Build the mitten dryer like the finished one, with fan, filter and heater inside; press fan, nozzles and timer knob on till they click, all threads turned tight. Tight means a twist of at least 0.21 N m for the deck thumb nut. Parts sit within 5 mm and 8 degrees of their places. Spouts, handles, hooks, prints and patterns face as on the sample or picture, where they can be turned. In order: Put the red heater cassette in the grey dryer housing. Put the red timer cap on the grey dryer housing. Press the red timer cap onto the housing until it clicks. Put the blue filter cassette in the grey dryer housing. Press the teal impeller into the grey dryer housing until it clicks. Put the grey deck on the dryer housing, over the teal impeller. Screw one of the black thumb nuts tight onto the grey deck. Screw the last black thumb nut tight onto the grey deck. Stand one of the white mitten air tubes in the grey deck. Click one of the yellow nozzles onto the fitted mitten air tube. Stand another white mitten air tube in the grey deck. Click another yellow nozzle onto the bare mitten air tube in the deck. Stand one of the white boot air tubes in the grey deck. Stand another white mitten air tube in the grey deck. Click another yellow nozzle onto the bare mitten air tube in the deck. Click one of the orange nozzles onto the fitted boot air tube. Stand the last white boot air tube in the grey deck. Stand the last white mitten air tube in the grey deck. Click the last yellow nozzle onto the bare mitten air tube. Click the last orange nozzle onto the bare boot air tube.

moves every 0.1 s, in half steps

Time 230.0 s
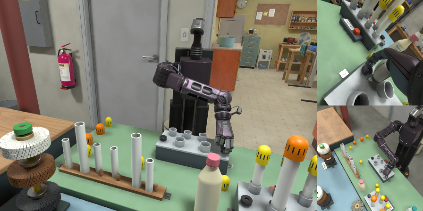C521 R573611434500600500497500400022t504523603i522555605m507558605r492534549l482534544e510549478

R500498502500514500500t520541476
R500498502500514502500
R500498502500516502500t520542475i494479491m497476488r500501499l500501499e515492500
R500500502500516500500e519484501
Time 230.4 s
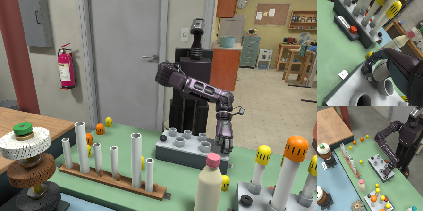C521 R572611434500600500488500401021t507522604i525554604m508558605r492535548l482535543e512548479

R500500502500516500500
R502498501500516500500i491478490r499501499
R502498501500514500500e519490501
R502500501500496500500e498498500
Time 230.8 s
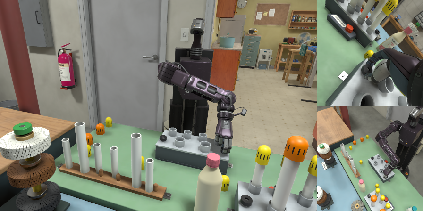C521 R573611434500600500480500402023t508522604i519557605m507558605r491536547l482535542e515546479

Ri497476490r500501500e492502500
R497500503500496500500t518542475i498477491m498477488
hold
Ri502477491m499481490
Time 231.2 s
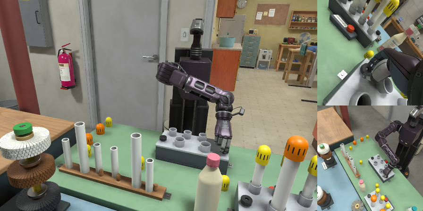C521 R571611434500600500484500401020t514522604i514558605m500550602r491536547l482535542e514546479

R507500502500498500500t510530488i502484495m503490496
R508500500500488500500t501507499i500495499m503501501
R510500499500478500500t497497500i497500500m502507502
R510500499500476500500t497496500i497502500m501508502
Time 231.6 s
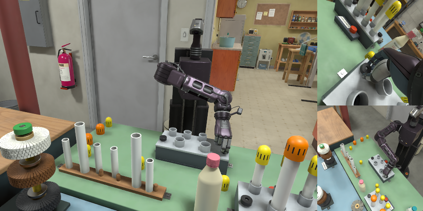C521 R571611434500600500494500400025t513519604i515560606m502554604r491536547l482535542e512546479

R506494500500480500500t498492499i499506500m500510501r500499501l500500501
R497474503t500487499i501513499m502516500r500498503l500499503
R480452501500498500500t500491500i504510500m503513501r500497503l501498505
R451434500500506500500t501496501i504502500m503506501r500499505l500499503
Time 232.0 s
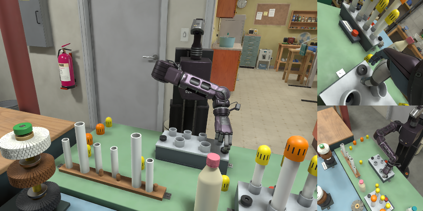C521 R570605434500600500500500400050t512508604i517571605m504570605r492534550l482534546e508544480

R425426498500510500500t500501500l501498503e437448522
R404428497500512500500t500502500i502497500r500500502l501499503e428432535
R394436496500512500500t500502500r500500502e423440540
R392442496500512500500e420460541
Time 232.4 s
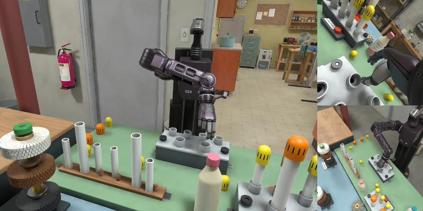C521 R551591433500600500492500400046t512510604i520568606m505568606r492534553l483533549e495533485

R387448495500514500500r500500502l500500501e418474541
R386452496500514502500r500500502
R386456496500516502500
R387458495500514500500
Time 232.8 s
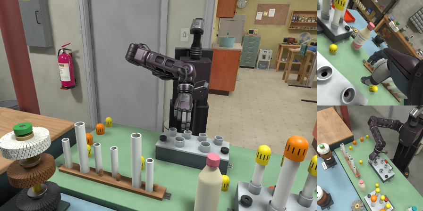C521 R528582432500600500482500402045t512511604i520568606m505568606r492534555l482533550e479529494

R387460495500514500500e436496547
R383462494500514502500e440496550
R381466495500516502500e446502547
R381472495500516502500e449508544
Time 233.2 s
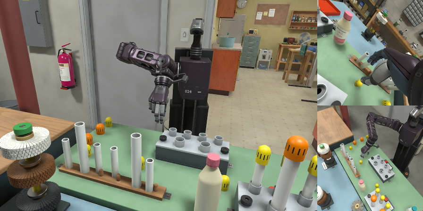C521 R504575430500600500472500404045t512511604i520568606m505568606r492534556l482533550e466529503

R381476495500516500500e453510543
R381480495500514500500e458512539
R379480495500514500500
R379480495499516502500
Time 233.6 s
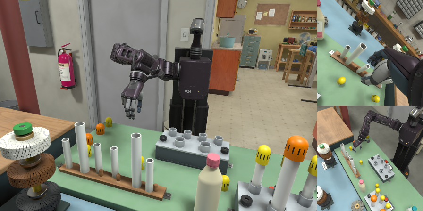C521 R480571429501600501463501407045t512511604i520568606m505568606r492534556l482533550e458531511

R379482495499516502500
R379484495499516502500
R381486495500514502500e489508513
R379490494500516502500e495506505
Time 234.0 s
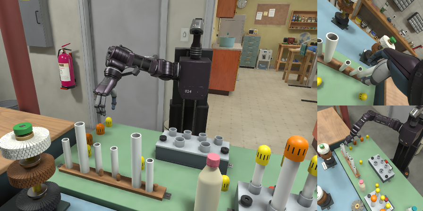C521 R456569428500600501454501411045t512511604i520568606m505568606r492534556l482533550e454534515

R381496493500516500500e499510496
R379512495498516500500
R386530496499514502500
R394554496499514502500
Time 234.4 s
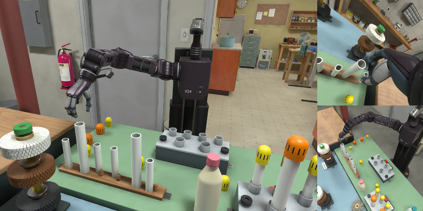C521 R432572427500600500445500417045t512511604i520568606m505568606r492534556l482533550e454537513

R408572494500512502500
R427592496500510502500
R450596496
R473586499499504502500
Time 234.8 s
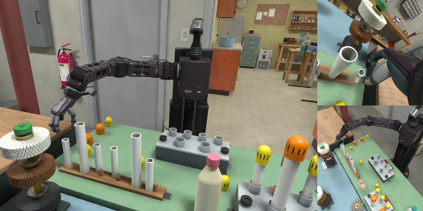C521 R418590426500600501440501420045t513511604i520568606m505568606r492534556l482533550e455547508

R490562502
R500532502
hold
R504500501
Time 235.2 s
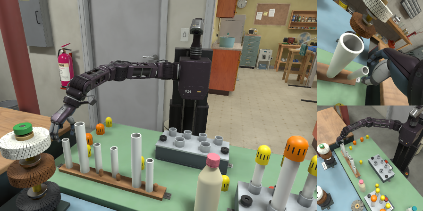C521 R417596425499600500440500420045t513511604i520568606m505568606r492534556l482533550e454551508

hold
Rt500502500i500498500m500497500
R500504502t500505500i500495500m500495500
R500512502500498498500m500495500
R500518500t500505500i500495500m500494500
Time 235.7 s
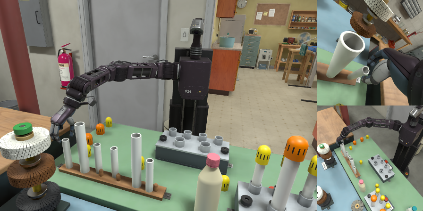C521 R417597425500600500440500420038t513514604i520564606m505564606r492534556l482533550e454552508

R502520500t500504500i500494500m500494500
R504518501t500504500i500494500m500494500
R503512503t500504500i500494500m500494500
R503508503t500504500i500494500m500494500
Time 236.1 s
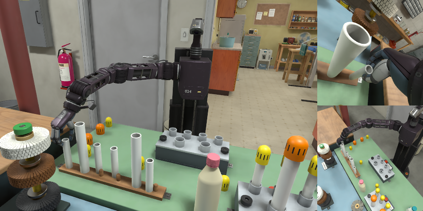C521 R417601425500600500440500420026t513519604i520557606m505557606r492534556l482533550e454554507

Rt500504500i500494500m500494500
Rt500504500i500494500m500494500
Rt500505499i500497499m500498499
Rt501514496i499495498m500495497r500500498l500500499
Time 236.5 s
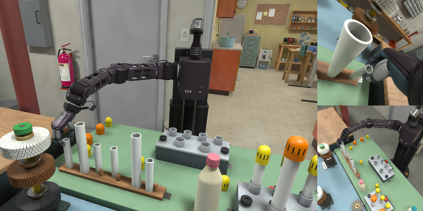C521 R417601425500600500440500420021t513519605i520553606m505552606r492534556l482533550e454554507

Rt502522493i498492496m500492495l500500498
R503482503t502521493i498490496r500500497l501500498
R505458505t502521493i498488496m499490496l501500498
R514428513500498500500r500500498l501501498
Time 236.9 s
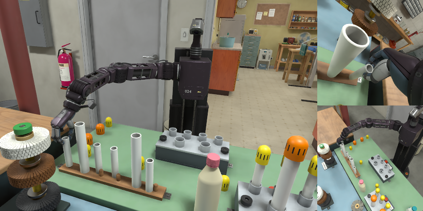C521 R417599425500600500440500420018t513522604i520554605m505553605r492534553l483533548e454552508

R524406523500496500500r500500498l500500498e486448533
R540400537500494500500m500490496r500500498l500500498
R558408549500492500500
R573426560500490500500r500500498l500500498
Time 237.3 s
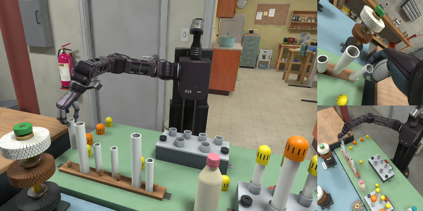C521 R424581431500600500443500418018t513522604i520554605m505552605r492534551l482533545e450543517

R585442565500488500500
R593458567500486500500
R599470566501486498500r500501498l500501499
R604480562501486498500
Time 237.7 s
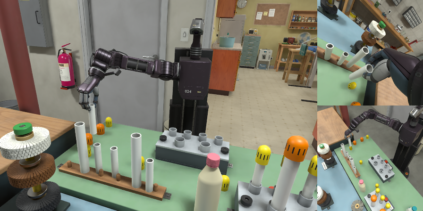C521 R441572444500600499451499413018t513522604i520554605m505552605r492534549l482533544e444542531

R608486559502486500500e489494540
R611490555502484500500e495488528
R612490552502484500500e501476520
R615492547501484498500e504476509
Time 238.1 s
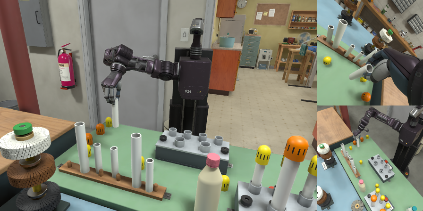C521 R462569455499600499459499409018t513522604i520554605m505552605r492534548l482534543e442540537

R616494541501484498500e511466501
R620496534501484498500e517458487
R623498529502484500500e521454478
R621502523502484500500e533444469
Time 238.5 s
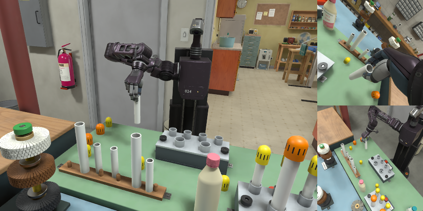C521 R484568462500600500469500405018t513522604i520554605m505552605r492534548l482534543e446532535

R622504519500484500500e542438463
R623504512500484498500e552436454
R622500508500484498500e559444446
R622500502501484498500e567448440
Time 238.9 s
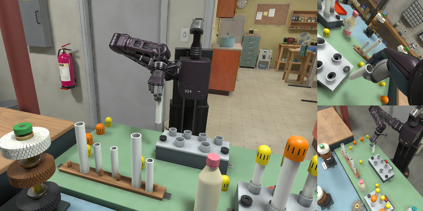C521 R507569465500600499479499402018t513522604i520554605m505552605r492534548l482534543e456519526

R621500496502486500500t501520493r500501499l500501499e575454438
R623500489500486500500e585458435
R622500486500484500500e588466439
R621500482500484498500e591474442
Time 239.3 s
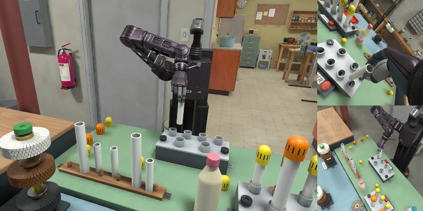C521 R531569463499600500489500401018t512522604i520554605m505552605r492535547l482535542e472510513

R618500476500486498500e593484443
R619504472500486498500e595492445
R616506469500486498500e594500449
R611514466500486500500
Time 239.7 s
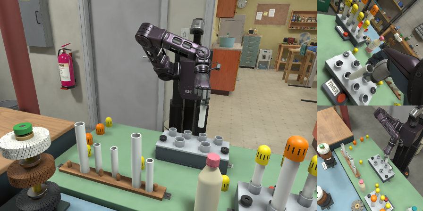C521 R554570458500600501499501400018t512522604i520554605m505552605r492535547l482535542e492508502

R601520466498488500500
R578526472498490499500e561530458
R549528481
R522522490
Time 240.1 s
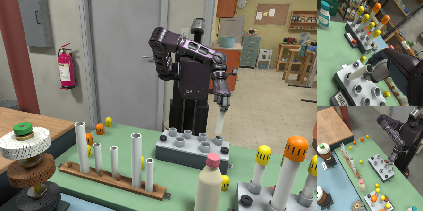C521 R570575452500600500506500400018t512522604i520554605m505552605r492535547l482535542e505513494

R505512497500498500500
hold
R500498502
hold
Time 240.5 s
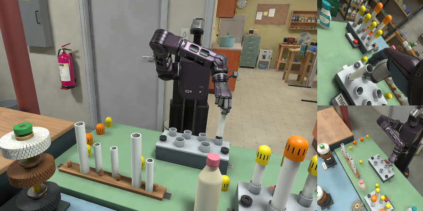C521 R571576452500600500506500400018t512522604i520554605m505552605r492535547l482535542e506514493

R502500501
R500506502498500499500
R499510504496500499500
R499512504
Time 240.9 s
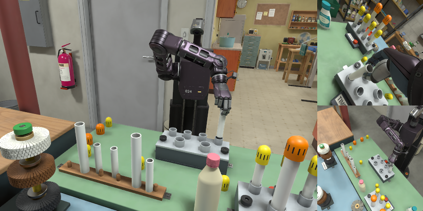C521 R571578452501600499506499400018t512522604i520554605m505552605r492535547l482535542e505514493

R500510502
R502512501
R502512501
R502512501
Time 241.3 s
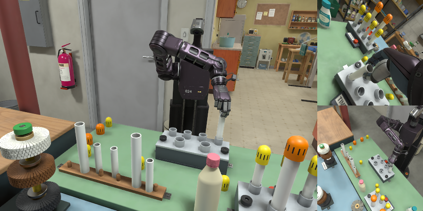C521 R571580452501600498506498400018t512522604i520553605m505552605r492535547l482535542e505515492

R500512502
R500514502
R500518502
R502520501
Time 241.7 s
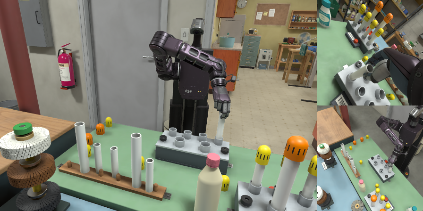C521 R570581452501600498506498400018t512522604i520553605m505552605r492535547l482535542e505516492

R502520501
R502522501
R502498500500500500500
hold
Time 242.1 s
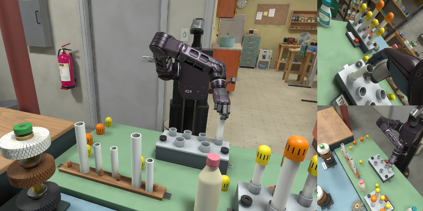C521 R571582452501600498507498400018t512522604i520553605m505552605r492535547l482535542e506517491

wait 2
R501496504
hold
Rt503525492i498485495m500488495r499501500
R501498504t504530488i497482493m500485493
R501500504t504531487
R501504504t504532486i497481492m499484492
